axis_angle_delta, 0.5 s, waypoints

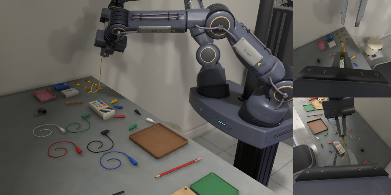R 508 -327 298, 44 55 -71, 89 -35 29, 34. L 562 -238 258, -1 -75 -66, -93 25 -27, 11. Camera 907 757 553, -43 -80 -42, -88 47 2

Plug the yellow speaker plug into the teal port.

right position: 0.7 0.9 -1.2; rotation: 0.75 0.28 -0.60 0.1
left position: -2.1 -2.8 0.6; rotation: 0.17 -0.27 -0.95 5.4; gripper: 0.0
